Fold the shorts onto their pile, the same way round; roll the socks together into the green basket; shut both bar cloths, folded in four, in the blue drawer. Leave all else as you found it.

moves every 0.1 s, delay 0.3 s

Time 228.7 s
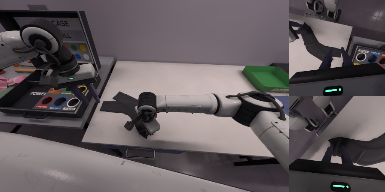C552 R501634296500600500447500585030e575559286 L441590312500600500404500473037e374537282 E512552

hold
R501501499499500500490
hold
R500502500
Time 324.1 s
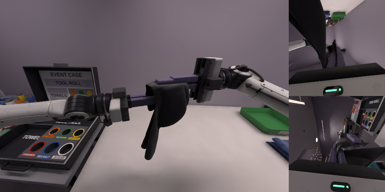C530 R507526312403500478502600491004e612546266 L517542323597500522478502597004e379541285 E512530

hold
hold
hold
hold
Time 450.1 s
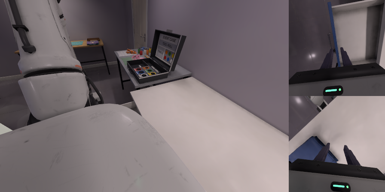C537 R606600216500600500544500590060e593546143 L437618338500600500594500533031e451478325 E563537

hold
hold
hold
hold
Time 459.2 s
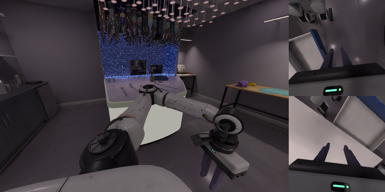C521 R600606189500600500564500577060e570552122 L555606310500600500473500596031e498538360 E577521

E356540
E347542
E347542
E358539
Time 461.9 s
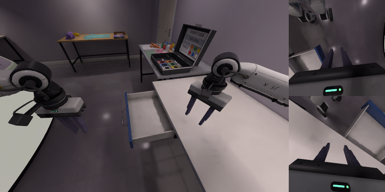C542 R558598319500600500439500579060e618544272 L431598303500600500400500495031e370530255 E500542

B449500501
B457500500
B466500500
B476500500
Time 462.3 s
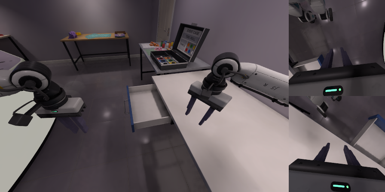C542 R558598320500600500439500579060e618544276 L431598303500600500400500495031e369530259 E500542

B487500500
B498500502
B506500508
B511500517
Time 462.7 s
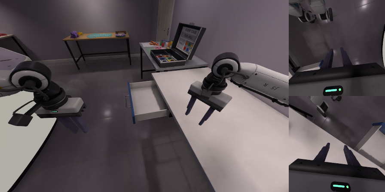C542 R558598320500600500439500579060e618544276 L431598303500600500400500495031e369530259 E500542

B516500527
R499500500 B521501537
B526501545
L499501500 B530501553
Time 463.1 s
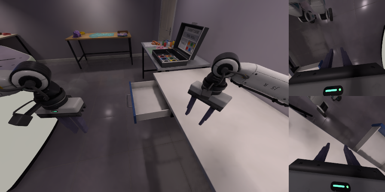C542 R558598319500600500439500579060e618544276 L431598303500600500400500495031e369530259 E500542

R499500501 B535502560
L499500500 B539503565
B541503570
B543503575
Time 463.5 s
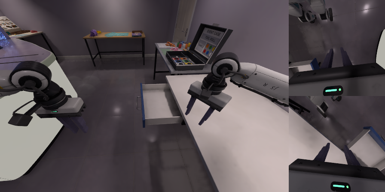C542 R558598320500600500439500579060e618544276 L430598303500600500400500495031e369530259 E500542

B545503578
B547503579
B547503579
B546504578
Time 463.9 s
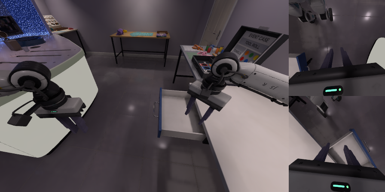C542 R558598320500600500439500579060e617544276 L430598303500600500400500495031e369530259 E500542

B545504577
L499500499 B543503574
B540502569
B537502563
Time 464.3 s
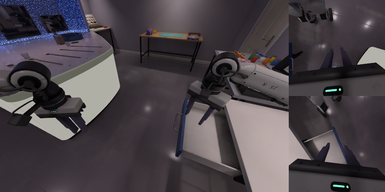C542 R558598320500600500439500579060e615544282 L430598303500600500400500495031e368530257 E500542

B534502557
L500500500 B529502550
B524501542
B519500534
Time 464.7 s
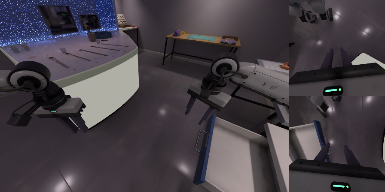C542 R558598320500600500439500579060e616544280 L430598303500600500400500495031e368530257 E500542

R501500499 B514500524
L501500500 B509500514
R501500499 L501500500
B506500496
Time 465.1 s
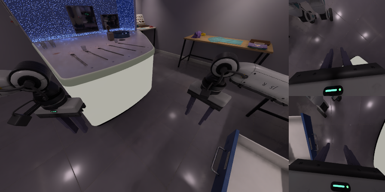C542 R558598320500600500439500579060e618544276 L430598303500600500400500495031e369530258 E500542

B514500487
B524500479
R501501502 L501501503 B534499472
B542498465
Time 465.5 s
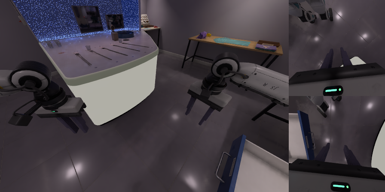C542 R558598320500600500439500579060e618545277 L431598303500600500400500495031e370530262 E500542

B549498458
B555498453
B560497448
B563497445
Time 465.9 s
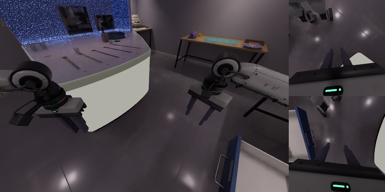C542 R559598319500600500439500579060e619544276 L431598303500600500400500495031e371530265 E500542

R501501500 L501500501 B566497442
B568496441
B567496442
B565496443
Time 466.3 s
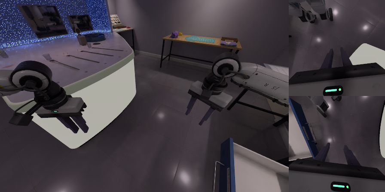C542 R559598319500600500439500579060e620544276 L431598303500600500400500495031e371530266 E500542

B563497445
B559497449
B554498454
B547498459
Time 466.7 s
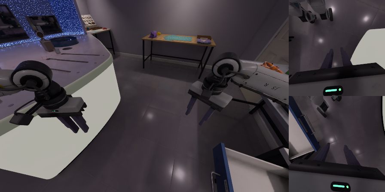C542 R559598319500600500439500579060e619544276 L431598303500600500400500495031e371530265 E500542

B539499465
B531499472
B523500480
B513500489
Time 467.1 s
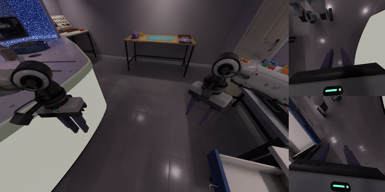C542 R559598319500600500439500579060e618544275 L431598303500600500400500495031e370530259 E500542

R499499500 L499499498 B505500496
B504500499
B509500498
R500501501 B516500497
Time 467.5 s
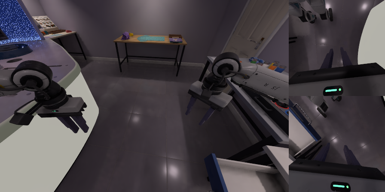C542 R559598319500600500439500579060e618544275 L431598303500600500400500495031e370530259 E500542

B523500495
L500501501 B529500494
B534500493
B539500492
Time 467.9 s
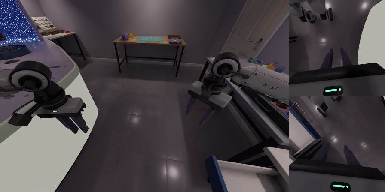C542 R558598320500600500439500579060e618544277 L431598303500600500400500495031e370530261 E500542

B544499491
B549499490
B553499489
B557500488
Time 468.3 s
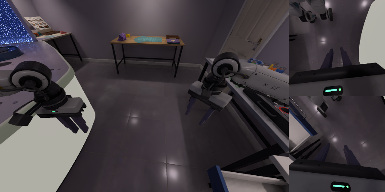C542 R559598320500600500439500579060e618544278 L431598303500600500400500495031e370530262 E500542

B561500487
B564499486
B566499486
B568499486
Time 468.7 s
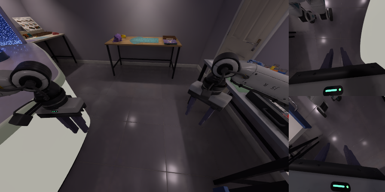C542 R559598320500600500439500579060e618544279 L431598303500600500400500495031e370530263 E500542

B570499486
B572499485
B572499485
B572499485
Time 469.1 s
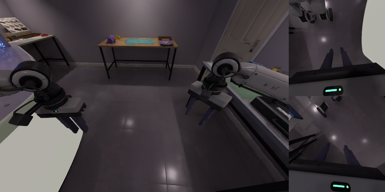C542 R558598319500600500439500579060e618544276 L431598303500600500400500495031e369530259 E500542

B572499485
B571499485
B569499485
B567499486
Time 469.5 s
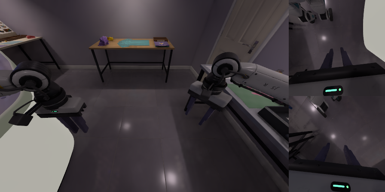C542 R559598319500600500439500579060e618544279 L431598303500600500400500495031e370530264 E500542

B565499486
B562499487
B559500488
B555500489
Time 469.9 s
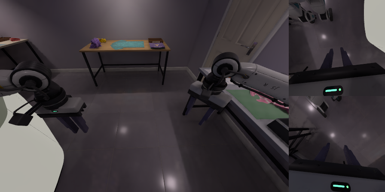C542 R559598319500600500439500579060e618544278 L431598303500600500400500495031e370530263 E500542

B551499489
B546499490
B541500491
B536500493
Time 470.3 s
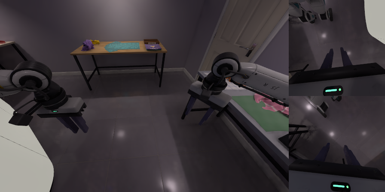C542 R559598319500600500439500579060e618544278 L431598303500600500400500495031e370530262 E500542

B530500494
B525500495
B519500496
B513500497
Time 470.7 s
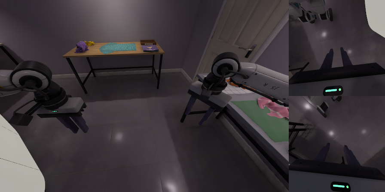C542 R559598319500600500439500579060e618544275 L431598303500600500400500495031e370530259 E500542

B506500499
hold
hold
hold
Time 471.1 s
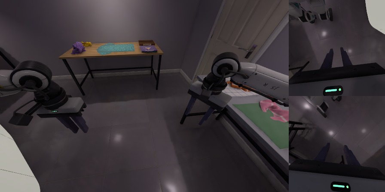C542 R559598319500600500439500579060e618544275 L431598303500600500400500495031e370530259 E500542

hold
E498500
E482498
E453496
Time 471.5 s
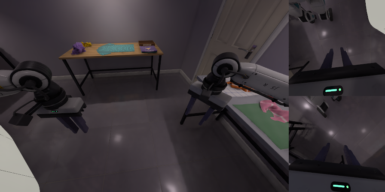C542 R558598319500600500439500579060e618544276 L431598303500600500400500495031e370530259 E500542

E419493
E391490
E378489
E381489
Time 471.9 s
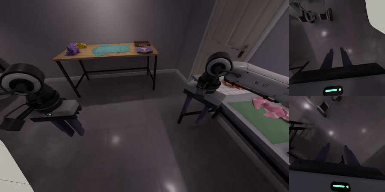C541 R552598323500600500433500575060e614545284 L426598298500600500401500488031e368530250 E496542

E402491
E437494
hold
hold
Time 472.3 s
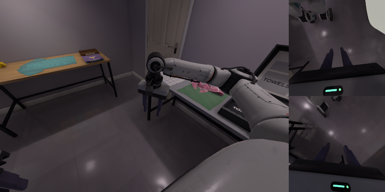C539 R502599337500600500406500534060e575545331 L402599255500600500418500442031e374531185 E468539

hold
hold
hold
hold
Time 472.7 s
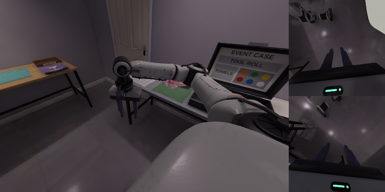C538 R478599335500600500401500513060e551546345 L399599233500600500433500426031e386531159 E455538

hold
B502500499
B507500495
B514500491
B521500487
B528500483
B534499480
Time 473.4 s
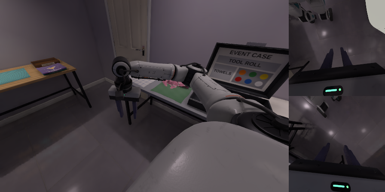C538 R478599335500600500401500513060e551546346 L399599233500600500433500426031e386532159 E455538

B539499476
B544499473
L500500501 B549499470
B554498467
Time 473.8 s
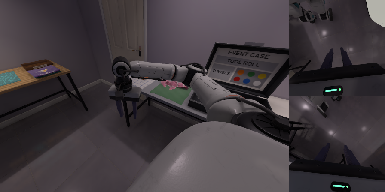C538 R478599335500600500401500513060e551546346 L399599233500600500433500426031e387531159 E455538

B558498464
R501501501 B562498462
B565498460
B567497459
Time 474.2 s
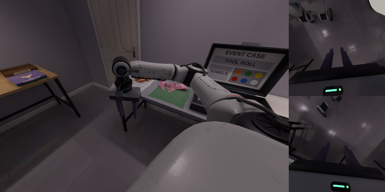C538 R478599335500600500401500513060e551546346 L399599233500600500433500426031e387531159 E455538

B569497457
B571497456
B571497456
B571497456
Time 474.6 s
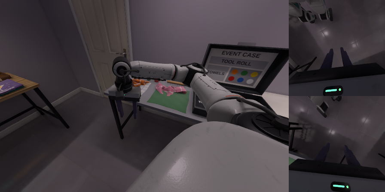C538 R478599335500600500401500513060e552546346 L399599233500600500433500426031e387531159 E455538

B571497456
B571497457
B569497458
B567498459
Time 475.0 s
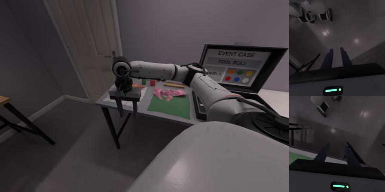C538 R478599335500600500401500513060e551546348 L399599233500600500433500426031e383531164 E455538

B564498461
B560498463
B557498465
B553498467
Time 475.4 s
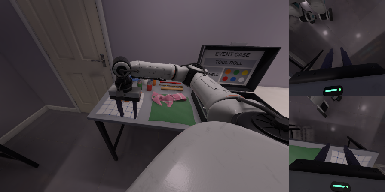C538 R478599335500600500401500513060e551546345 L399599233500600500433500426031e387531159 E455538

B548499470
B542499474
R500499499 B537499477
B532499480
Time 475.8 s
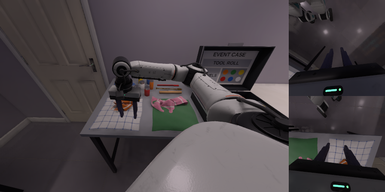C538 R478599335500600500401500513060e551546346 L399599233500600500433500426031e384531162 E455538

B526500484
L500500499 B519500488
B513500492
hold
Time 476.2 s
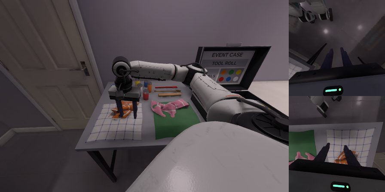C538 R478599335500600500401500513060e551546345 L399599233500600500433500426031e387531159 E455538

B503500496
B505500488
B509500476
B514500464
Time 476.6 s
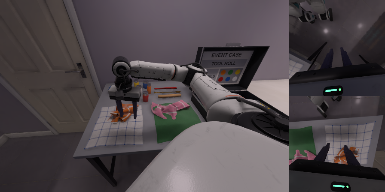C538 R478599334500600500401500513060e552546345 L399599233500600500433500426031e387531159 E455538

L500500502 B519499454
B522499445
R501501501 B524499437
B527498431
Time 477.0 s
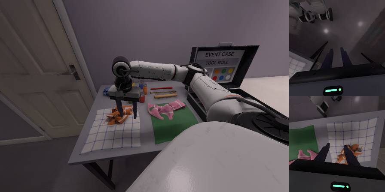C538 R478599335500600500401500513060e553546346 L399599233500600500433500426031e385531162 E455538

B529498427
L500500501 B529498424
B529498423
B529498425
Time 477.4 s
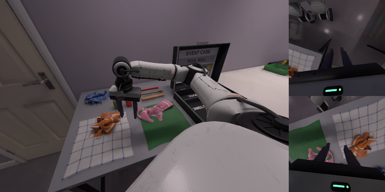C538 R478599335500600500401500513060e554546346 L399599233500600500433500426031e384531164 E455538

B528498429
B526498433
B523499440
B520499448
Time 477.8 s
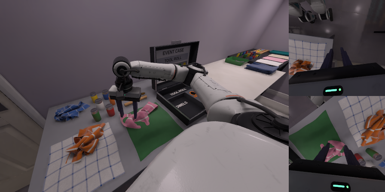C538 R478599335500600500401500513060e552546345 L399599233500600500433500426031e386531159 E455538

B516499458
L500500499 B512500468
R500499499 B508500480
R499499499 B504500491
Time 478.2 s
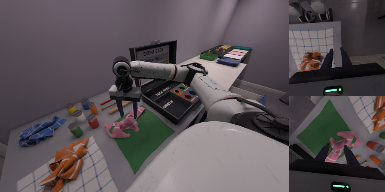C538 R478599335500600500401500513060e553546345 L399599233500600500433500426031e385531161 E455538

L500500499
hold
hold
L500500500
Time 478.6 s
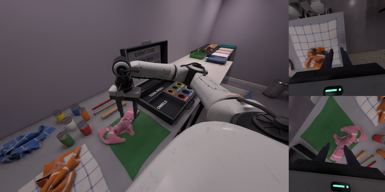C538 R478599335500600500401500513060e551546345 L399599233500600500433500426031e387531158 E455538

hold
hold
E501501
E515503
E544507
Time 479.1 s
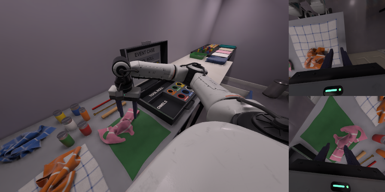C538 R478599335500600500401500513060e551546345 L399599233500600500433500426031e387531158 E455538

E578512
E607517
E622519
E620519
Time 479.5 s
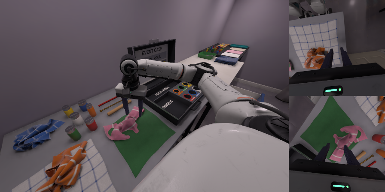C539 R489599336500600500403500523060e563546340 L400599243500600500425500433031e380531171 E461539

E600516
E567510
hold
hold
